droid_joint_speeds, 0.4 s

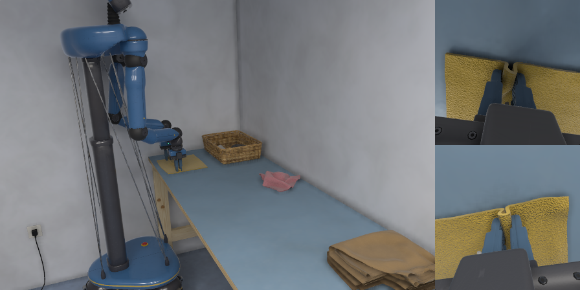R joints -34 -12 93 0 -81 126, 302 -64 16, 0 0 -100, -100 4 0, 12. L joints -9 -17 97 0 -80 97, 311 179 16, 0 0 -100, 100 -4 0, 17. Torso joints 843. Base. Camera -343 -2194 788, 38 88 -28, 91 -41 -5

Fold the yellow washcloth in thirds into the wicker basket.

[-0.01, -0.01, 0.01, 0.00, 0.00, 0.01, 0.93, 0.00, -0.01, 0.01, 0.00, 0.02, 0.00, 0.92, 0.000, 0.000, 0.000, 0.000]
